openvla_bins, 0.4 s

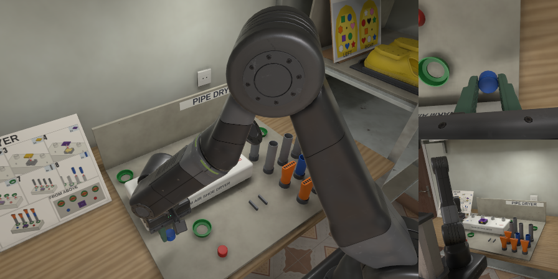R -104 248 739, 0 77 63, -83 35 -44, 27. Base. Camera 743, 0 -77 -63

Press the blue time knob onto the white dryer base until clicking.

112 62 151 128 128 128 1 128 128 128
